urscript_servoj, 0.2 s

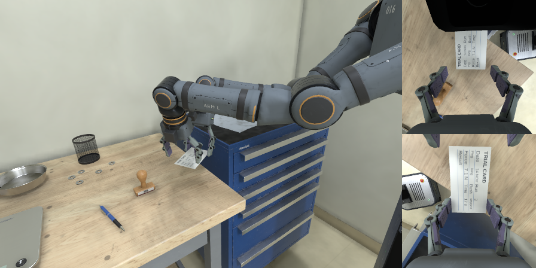R joints 40 -14 59 2 -93 -71, 628 -48 64, 10 23 -97, 98 -19 6, 76. L joints 52 -9 44 13 -93 -92, 650 55 92, 2 -32 -95, -98 16 -7, 92. Torso joints 835. Camera 447 629 416, 22 -90 -38, -97 -22 -5
servoj([0.7061, -0.2392, 1.0375, 0.0365, -1.6148, -1.2342]) # right
rq_move(73) # right
servoj([0.9134, -0.1629, 0.7730, 0.2189, -1.6293, -1.6026]) # left
rq_move(34) # left
set_torso([0.835])

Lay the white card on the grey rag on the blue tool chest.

servoj([0.6981, -0.2082, 1.0795, 0.0644, -1.6217, -1.1917]) # right
rq_move(75) # right
servoj([0.9031, -0.1089, 0.8574, 0.2400, -1.5961, -1.4038]) # left
rq_move(51) # left
